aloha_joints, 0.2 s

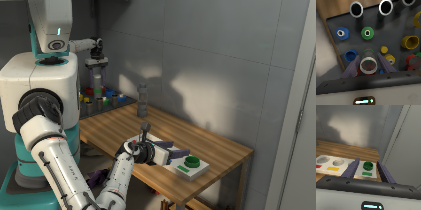R joints 37 54 -68 133 -6 -43 -115, 488 -64 979, 79 53 -31, 56 -83 0, 68. L joints 79 94 -82 44 -87 88 -112, 226 794 944, 0 0 -100, -88 -47 0, 68. Torso joints 385. Camera 187 -981 1547, 21 90 -38, 98 -22 4
[1.370, 1.640, -1.434, 0.770, -1.517, 1.538, -1.951, 0.53, 0.650, 0.945, -1.185, 2.318, -0.109, -0.742, -2.008, 0.53, 0.385]

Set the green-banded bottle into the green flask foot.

[1.357, 1.642, -1.452, 0.772, -1.492, 1.515, -1.953, 0.53, 0.650, 0.944, -1.185, 2.318, -0.110, -0.743, -2.008, 0.53, 0.385]
